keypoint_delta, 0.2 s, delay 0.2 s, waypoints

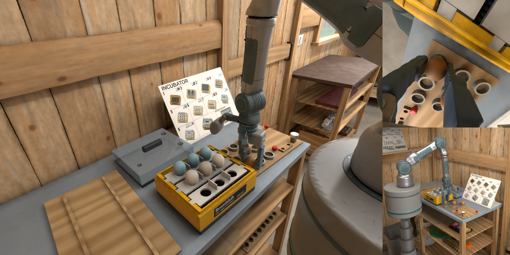R 182 541 680, 0 100 0, -80 0 60, 41. Base. Camera 1420, -2 49 87, 100 5 0

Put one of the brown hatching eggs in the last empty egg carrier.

R494441492496499504503499498 B500500500
